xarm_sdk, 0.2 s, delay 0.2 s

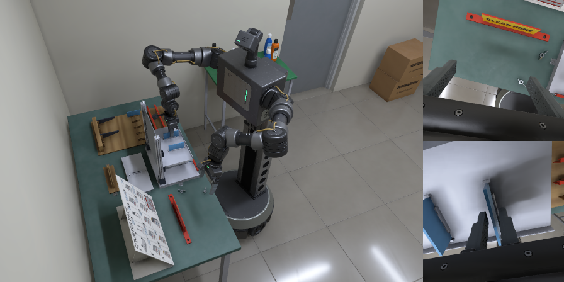R 468 -157 1046, 3 0 -100, -26 -97 0, 18. L 544 290 1108, 31 0 -95, -22 -97 -7, 110. Base. Camera 1158 1082 2428, -44 -55 -72, -80 60 3
right.set_servo_cartesian([467.9, -157.3, 1046.4, -179.8, -1.7, -15.2])
right.set_gripper_position(139)
left.set_servo_cartesian([544.4, 289.6, 1108.0, -175.7, -17.5, -13.9])
left.set_gripper_position(850)
base.move(0.0, 0.0, 0.0)

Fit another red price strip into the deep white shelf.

right.set_servo_cartesian([467.1, -157.5, 1062.1, -179.8, -1.7, -15.2])
left.set_servo_cartesian([544.4, 289.4, 1108.1, -175.7, -17.5, -13.9])
base.move(0.1, 0.0, 0.0)
